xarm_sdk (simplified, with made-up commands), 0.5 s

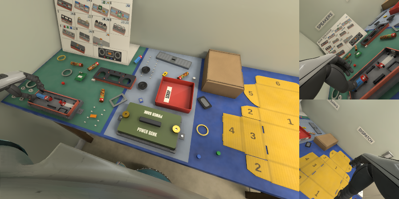R 314 -453 313, 0 0 -100, 100 0 0, 96, tips 15 -12 123, 21 106 124, 4 106 125. L 303 553 64, 19 0 -98, -98 -1 -19, 25, tips 15 -27 124, 24 -67 125, 7 -67 125. Base. Head 18 57. Camera 158 22 469, 52 17 -84, 31 -95 0
right.set_servo_cartesian([314.3, -452.9, 312.7, -179.9, -0.1, 89.9])
right.set_gripper_position(850)
right.move_thumb(15.0, -12.0, 123.1)
right.move_index(21.2, 105.6, 124.3)
right.move_middle(4.0, 106.3, 125.3)
left.set_servo_cartesian([303.3, 552.7, 63.8, -169.3, -0.2, -89.7])
left.set_gripper_position(221)
left.move_thumb(14.7, -26.7, 124.4)
left.move_index(23.7, -66.7, 125.5)
left.move_middle(6.9, -66.7, 125.5)
base.move(0.0, 0.0, 0.0)
head.move(18.1, 57.0)

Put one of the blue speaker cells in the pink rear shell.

right.set_servo_cartesian([314.4, -452.9, 312.6, -179.9, -0.1, 89.9])
left.set_servo_cartesian([304.4, 542.4, 51.5, -179.3, 0.2, -89.8])
left.set_gripper_position(83)
left.move_thumb(14.8, -34.3, 124.4)
left.move_index(23.7, -57.5, 125.5)
left.move_middle(6.1, -57.5, 125.6)
